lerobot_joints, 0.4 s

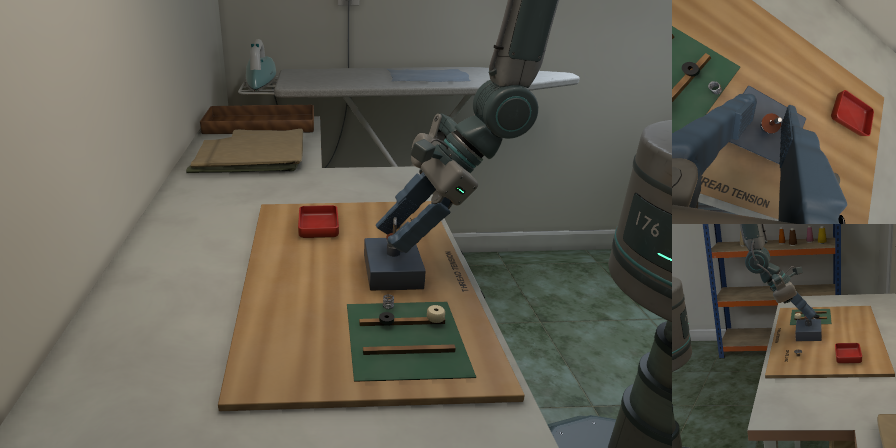R joints 13 44 129 0 -33 167, 578 -127 89, 63 -15 -76, -6 -99 15, 35. Torso joints 253. Camera 874 569 472, -26 -86 -45, -96 29 -1
{"j1.pos": 13.0, "j2.pos": 43.6, "j3.pos": 128.7, "j4.pos": 0.4, "j5.pos": -32.8, "j6.pos": 166.7, "grip.pos": 39, "t1.pos": 252.5}

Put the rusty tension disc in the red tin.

{"j1.pos": 13.1, "j2.pos": 43.7, "j3.pos": 128.7, "j4.pos": -0.3, "j5.pos": -33.0, "j6.pos": 166.9, "grip.pos": 23, "t1.pos": 252.6}
